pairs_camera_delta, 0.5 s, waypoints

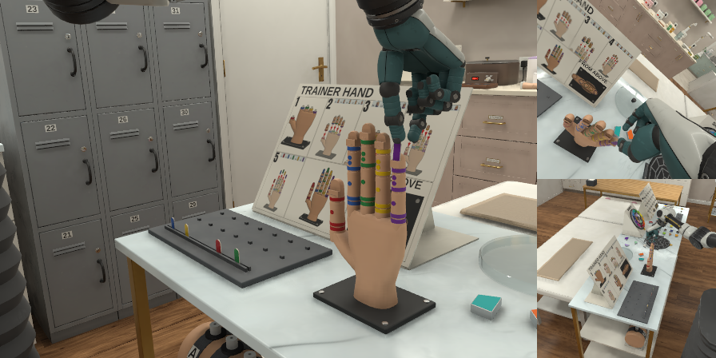R 163 -57 594, -3 98 17, 78 -8 62, 5, tips 14 33 123, 16 63 125, 7 43 74, -10 40 66, -22 39 60. Base. Camera 331, -5 -97 -24

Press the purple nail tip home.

position x=-2 y=-25 z=+7 rotation rx=+0.5 ry=-0.1 rz=+0.0 grip=+4 thumb thumb_x=+2 thumb_y=-4 thumb_z=+2 index index_x=+0 index_y=+0 index_z=+0 middle middle_x=+0 middle_y=+0 middle_z=+0 ring ring_x=+0 ring_y=+0 ring_z=+0 little little_x=+0 little_y=+0 little_z=+0 | base forward=+0 left=+0 turn_left=+0.0
